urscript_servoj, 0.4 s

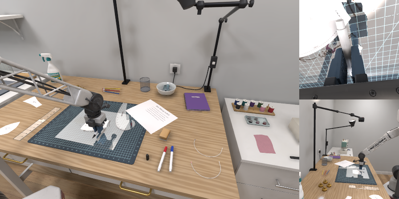R joints -31 -33 61 107 0 46 -12, 440 257 34, 0 0 -100, 69 -73 0, 11. Camera 384 -425 624, 41 73 -55, 86 -51 -3
servoj([-0.5490, -0.5822, 1.0587, 1.8680, -0.0001, 0.7994, -0.2085])
rq_move(224)

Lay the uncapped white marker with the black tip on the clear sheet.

servoj([-0.5491, -0.5703, 1.0732, 1.8681, -0.0003, 0.7719, -0.2085])
rq_move(254)
